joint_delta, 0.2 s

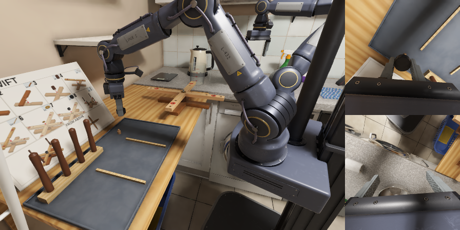R joints -17 -24 -22 106 -29 94 40, 240 -377 256, 0 0 -100, 72 70 0, 110. L joints -12 39 -35 72 2 68 35, 551 326 104, 0 0 -100, -77 63 0, 35. Torso joints 530. Base. Camera 30 700 401, 52 -72 -46, -81 -58 -1

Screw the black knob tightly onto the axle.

L440491476524507508623491 B500500500
